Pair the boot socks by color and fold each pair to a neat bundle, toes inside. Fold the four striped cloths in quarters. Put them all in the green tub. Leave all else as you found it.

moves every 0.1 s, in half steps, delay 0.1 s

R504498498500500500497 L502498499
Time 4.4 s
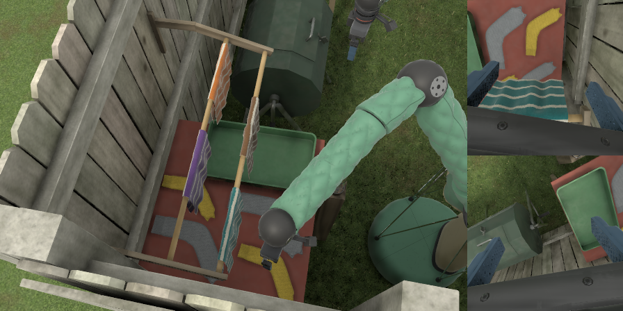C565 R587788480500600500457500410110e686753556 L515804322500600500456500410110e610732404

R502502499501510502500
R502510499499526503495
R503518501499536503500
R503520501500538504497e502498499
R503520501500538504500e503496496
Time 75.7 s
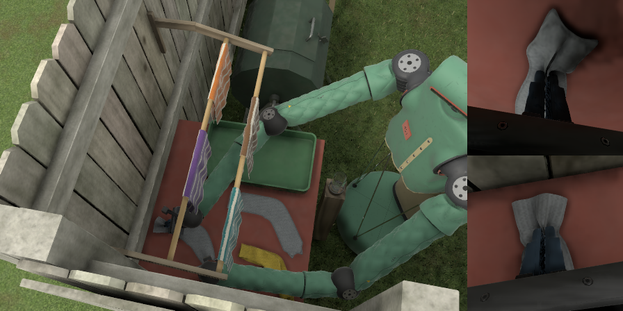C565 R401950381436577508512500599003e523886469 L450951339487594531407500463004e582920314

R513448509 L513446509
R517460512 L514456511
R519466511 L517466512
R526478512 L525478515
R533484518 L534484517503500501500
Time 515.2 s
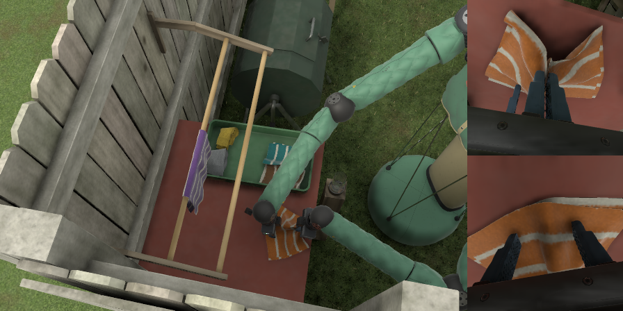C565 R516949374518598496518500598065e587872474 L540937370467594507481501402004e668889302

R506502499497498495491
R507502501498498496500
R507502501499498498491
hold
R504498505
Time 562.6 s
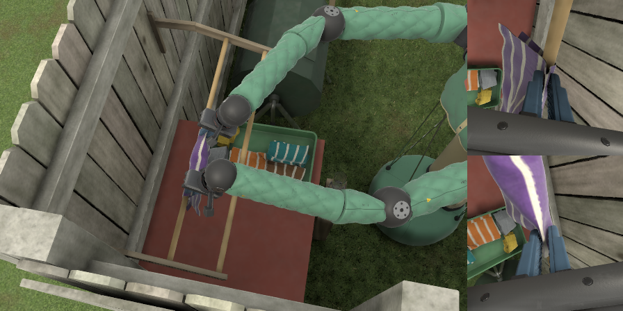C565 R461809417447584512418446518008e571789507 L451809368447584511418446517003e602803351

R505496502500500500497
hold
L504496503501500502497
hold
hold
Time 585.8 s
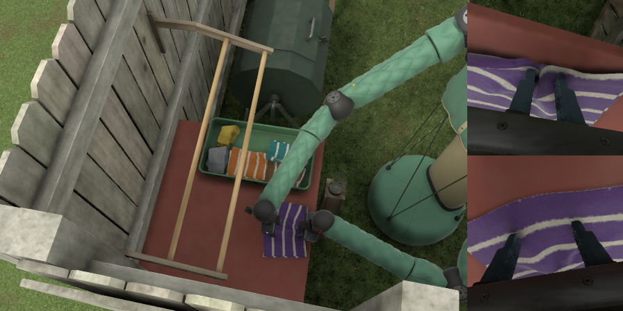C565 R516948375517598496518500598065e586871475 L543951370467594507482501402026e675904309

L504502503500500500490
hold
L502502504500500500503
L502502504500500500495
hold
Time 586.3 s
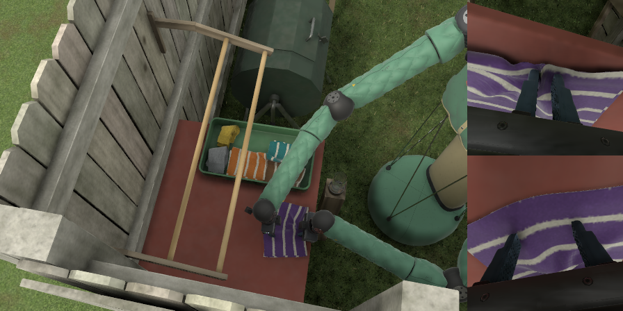C565 R516948375517598496518500598065e586871475 L543951370466594507482501402019e675904309

L504502503500500500490
hold
L502502504500500500497
hold
hold
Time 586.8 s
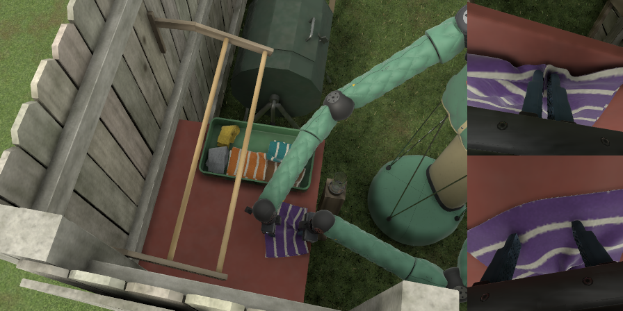C565 R516948375517598496518500598065e586871475 L543951370466594507483501402008e675904309

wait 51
L502496504
L502488504
L500480504
L499476503500500500495
L499472503
L497470504
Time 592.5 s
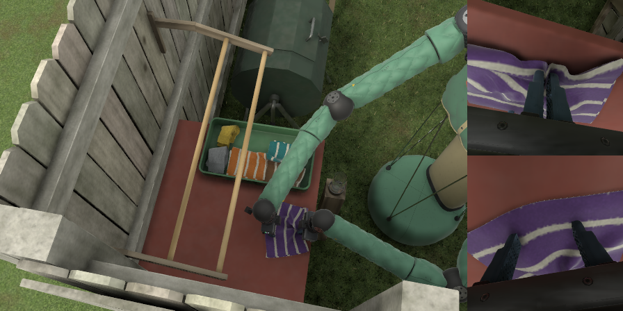C565 R516949375517598496518500598065e586871476 L543949370466594507482501402006e674903309

L495468504
L495468504
L495464504
L495462503
R504496503 L493460503
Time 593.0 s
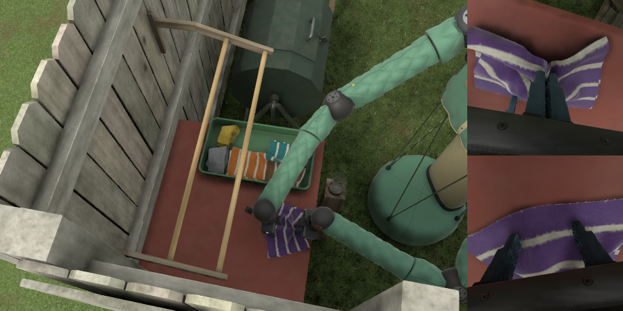C565 R516948375517598496518500598065e586871476 L541941370466594507483501402003e672901308

L493462503
L495472504
hold
hold
L503498501
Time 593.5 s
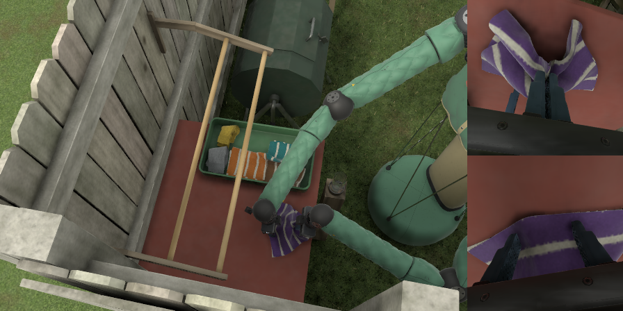C565 R516948375517598496518500598065e586871476 L540934371466594507482501402003e669899308

hold
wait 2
R509502500498498496497 L504496503
R514506498497496495505 L505496502
R515506499497496495508 L507496501
R512504501497496495493
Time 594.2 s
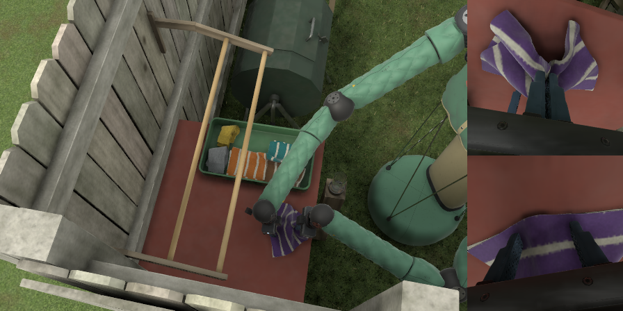C565 R517950374519598496517501599060e586872475 L540935371466594507482501402003e670899308

R508504503 L505494502
R508504503499498498490 L505494502
R506502504500500500495 L507494501
R504500503500500500504
R504500503 L504496500
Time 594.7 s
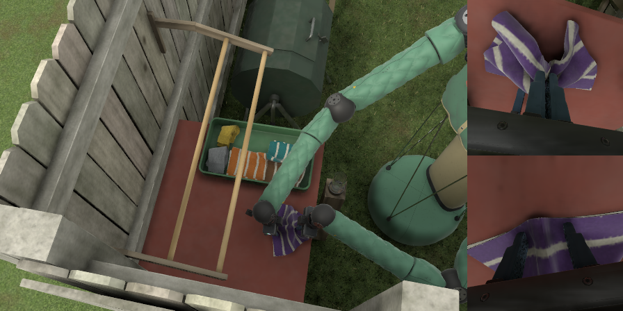C565 R519951374522597496515501599047e587872474 L541934370466594507482501402003e671899307

hold
R504500503500500500490
R504500503500500500490
R504500505498500501490
hold
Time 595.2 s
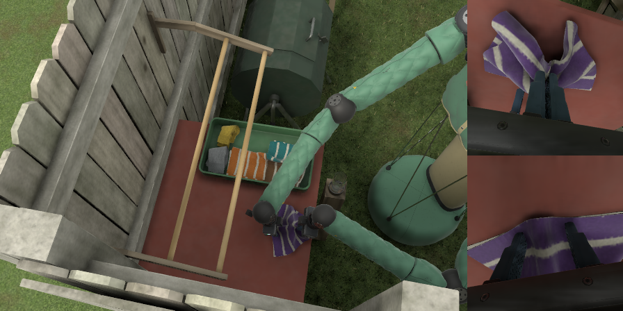C565 R519951374522597496515501599050e587872473 L542934370466594507482501402003e671899307

hold
R504500503500500500503
R504500503500500500492
R504500503500500500490
R504500505500500500490
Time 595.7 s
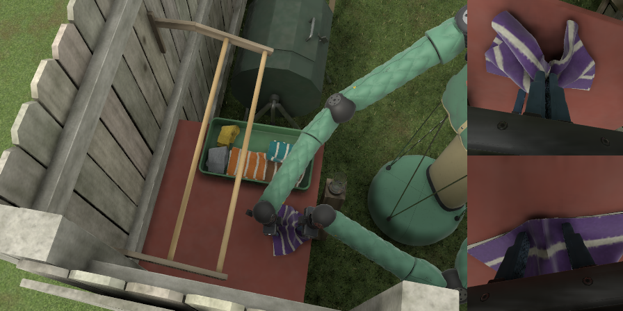C565 R519951374522597496514501599043e587872473 L542934370466594507482501402003e671899307

R504500503498500501503
R504500503497500499492
R504500505499500498490
R504500505500500500490
hold
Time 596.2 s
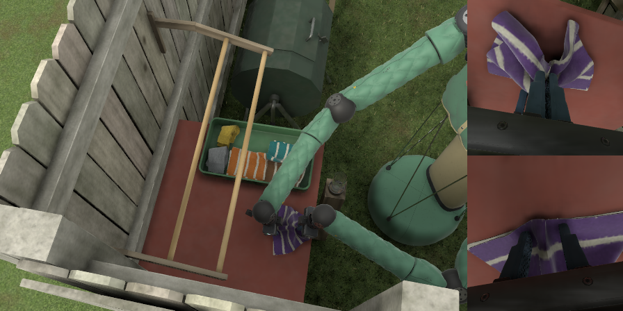C565 R519951374522597495514502599035e587872473 L542934370466594507482501402003e671899307

hold
hold
R504500503500502500490
R504500503500502500490
R504500503500500500490
R504500503498500501504
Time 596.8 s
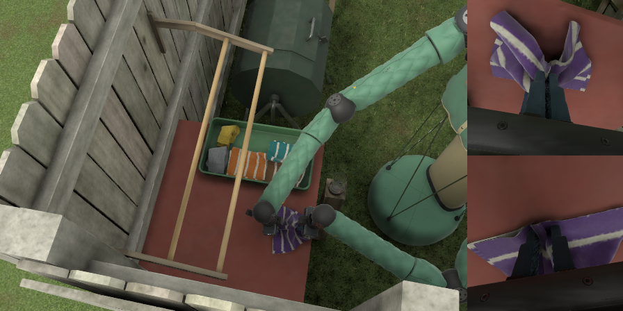C565 R519951374522597496515501599016e587872473 L542934370466594507482501402003e671899307

hold
R504500505500500500500
hold
hold
R504500505500500500490
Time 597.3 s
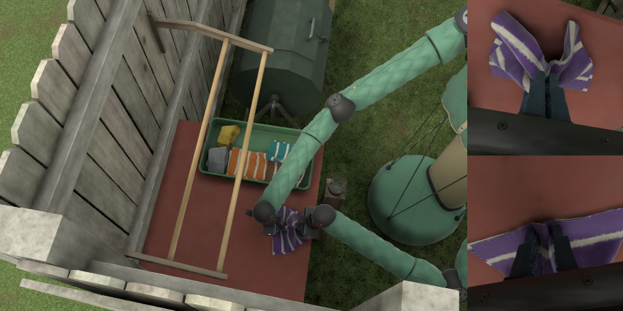C565 R519951374522597495515501599020e587872473 L542934370466594507482501402003e671899307

R504500505500500500490
R504500505500500500490
hold
R504500503498500501495
R504500503498500501495
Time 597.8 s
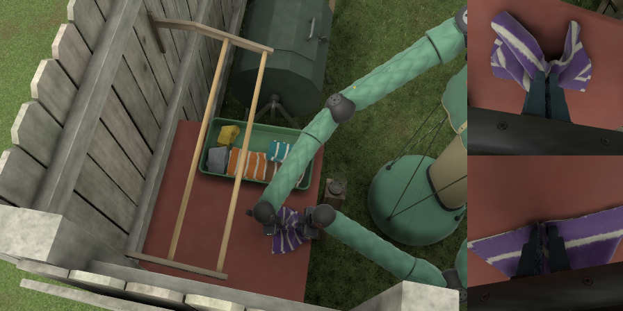C565 R519951374522597496515501599010e587872473 L542934370466594507482501402003e671899307

hold
hold
hold
R504500505500500500490
hold
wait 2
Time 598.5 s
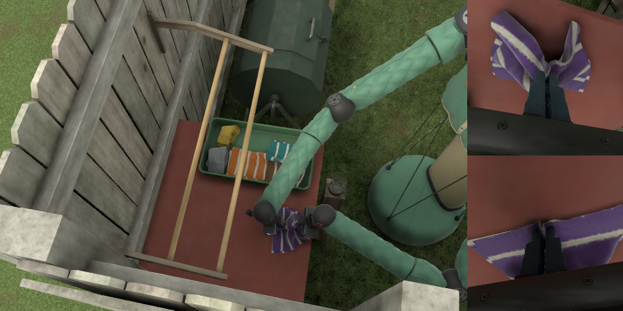C565 R519951374522597495514502599004e587872474 L542934370466594507482501402003e671899307

hold
R494486505501502506500
R484472508504502514500 L501494502
R478458510505502515500 L502492504
R480452509503502516500 L502490504
R480442509504504518500 L502486504
R482440509505504520500 L499478503
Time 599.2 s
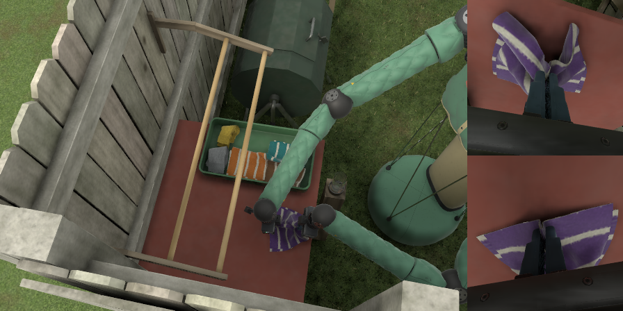C565 R515946375514599497516500599004e584869478 L542934370466594507482501402003e671899307

R484436508504502518500 L495472504
R483434510504502518500 L493466503e476486505
R484438512503502512500 L492464506
R484442512502500508500 L491460509
R486446513501500506500 L491460513
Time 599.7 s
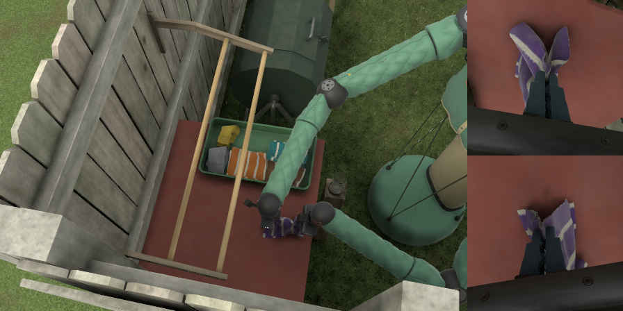C565 R509929377497600501518500598004e579862484 L540927371466594507482501402003e668896307

R486448518 L489456514
R484448518500500504500 L487452519
R486454518500500504500 L489452519
R493472512502500504500 L493468514
hold
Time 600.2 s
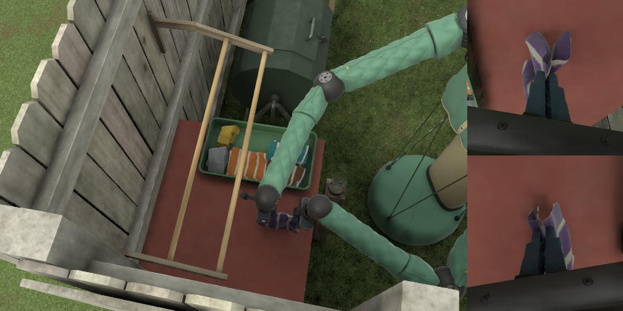C565 R505918380493600501518500598004e576856489 L536917374466594507482501402003e662893309

hold
hold
hold
hold
hold
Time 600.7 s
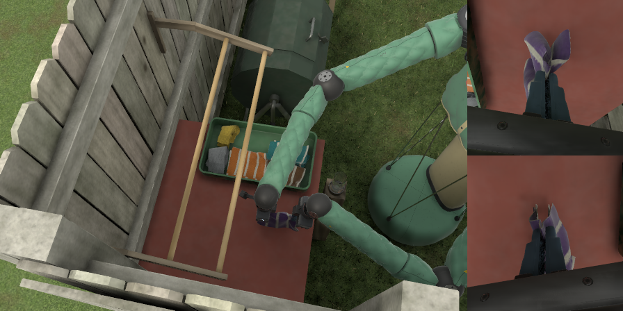C565 R505916380492600502518499598004e576855489 L536915374466594507482501402003e661893309

hold
hold
hold
hold
hold
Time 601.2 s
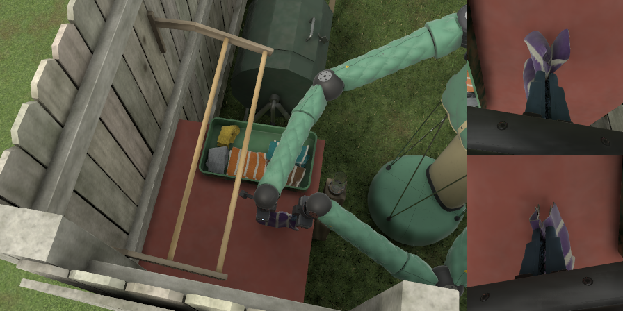C565 R505916381492600502518499598004e576855489 L536915375466594507482501402003e661893309

hold
hold
hold
hold
hold
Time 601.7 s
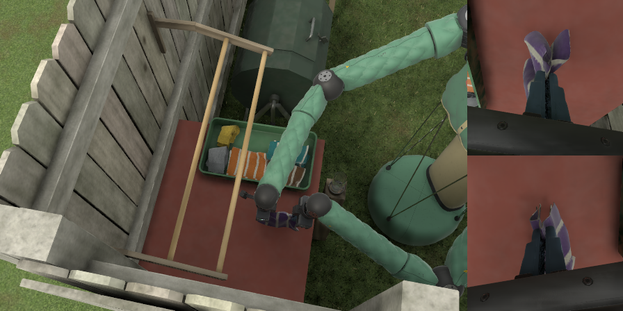C565 R505916381492600502518499598004e576855489 L536915375466594507482501402003e661893309

hold
hold
hold
hold
hold
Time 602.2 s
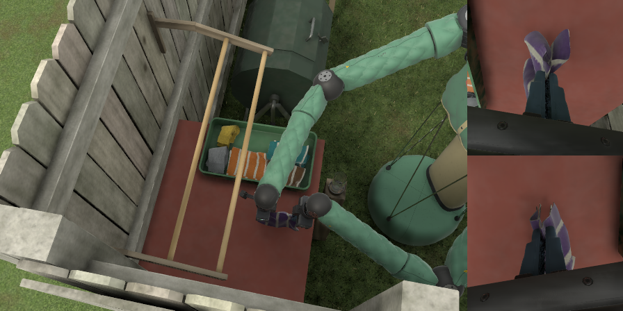C565 R505916381492600502518499598004e576855489 L536915374466594507482501402003e661893309

R469498519500502500500 L473500517498502496500
R439502535499502498500 L442504532497502495500
R423506547497504499500 L426506546497504493500
R428510549498504501500 L431506546497504495500
R435506550500504500500 L438504547497502495500
